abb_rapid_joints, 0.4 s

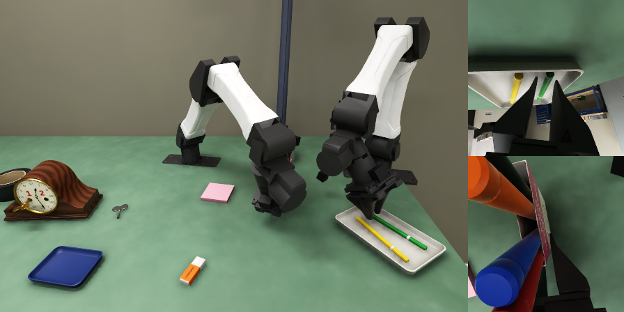R joints 45 44 75 77 66 55, 243 30 32, -46 11 -88, 23 97 0, 11. L joints 31 0 131 52 126 71, 280 242 21, 27 52 -81, -66 71 23, 24. Camera 871 71 464, -86 -23 -46, -23 97 -5
T_ROB_R: MoveAbsJ [45.3,43.7,74.8,77.5,66.1,55.1], vmax, fine, tool0;
T_ROB_R: g_MoveTo 11.4;
T_ROB_L: MoveAbsJ [31.4,-0.4,130.7,52.4,125.7,71.1], vmax, fine, tool0;
T_ROB_L: g_MoveTo 23.7;

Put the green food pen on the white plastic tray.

T_ROB_R: MoveAbsJ [45.4,43.7,74.8,77.5,66.1,55.1], vmax, fine, tool0;
T_ROB_R: g_MoveTo 40.3;
